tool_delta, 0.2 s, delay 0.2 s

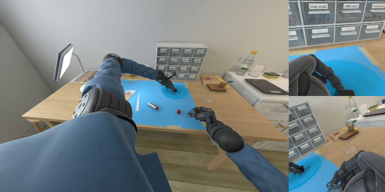R 265 398 354, -46 54 71, 84 0 54, 26, tips 18 25 124, 25 68 125, 6 67 125, -13 42 60. L 233 450 646, 58 80 -15, -8 -13 -99, 9, tips 17 -28 124, 25 -62 125, 6 -44 68, -13 -41 60. Camera 471, 0 62 78, 100 0 0

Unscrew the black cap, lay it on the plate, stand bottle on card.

R484500510500500500485t499506499i500497499m500498499r500500500 L512502471500500500512t500509500i501490500m500501504r500501503
